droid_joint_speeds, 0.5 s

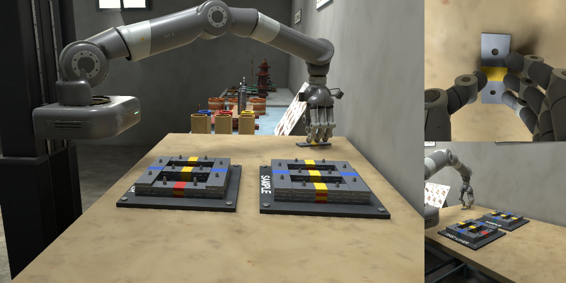R joints -30 66 -6 45 -17 82 72, 724 353 38, 0 0 -100, 34 -94 0, 21, tips 0 -23 176, 30 21 178, 0 21 178, -30 21 178. Torso joints 771. Base. Camera 529 -980 334, -12 96 -24, 99 12 -1

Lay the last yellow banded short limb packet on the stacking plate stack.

[0.00, 0.02, 0.00, 0.01, 0.01, -0.03, 0.01, 0.87, 0.000, 0.005, 0.000, 0.000, -0.005, 0.000, 0.000, -0.005, 0.000, 0.000, -0.005, 0.000, 0.000, 0.000, 0.000, 0.000]
